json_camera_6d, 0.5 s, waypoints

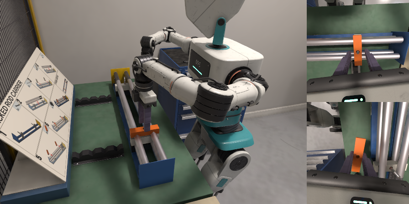R -40 -102 1277, -3 86 51, -100 1 -7, 29. L -36 91 862, -2 86 52, 38 48 -79, 48. Base. Camera 670, 2 -86 -51
{"right": {"position": [-0.040, -0.102, 1.277], "rotation": [0.070, 0.511, -0.857, -0.997, 0.013, -0.073], "gripper": 0.029}, "left": {"position": [-0.036, 0.091, 0.862], "rotation": [0.923, -0.186, 0.336, 0.383, 0.482, -0.788], "gripper": 0.048}, "base": [0.000, 0.000, 0.000]}

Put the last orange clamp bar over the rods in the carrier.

{"right": {"position": [-0.107, -0.166, 1.254], "rotation": [-0.577, 0.405, -0.709, -0.816, -0.312, 0.486], "gripper": 0.019}, "left": {"position": [-0.035, 0.064, 0.846], "rotation": [0.738, -0.338, 0.584, 0.675, 0.392, -0.625], "gripper": 0.054}, "base": [0.000, 0.000, 0.000]}
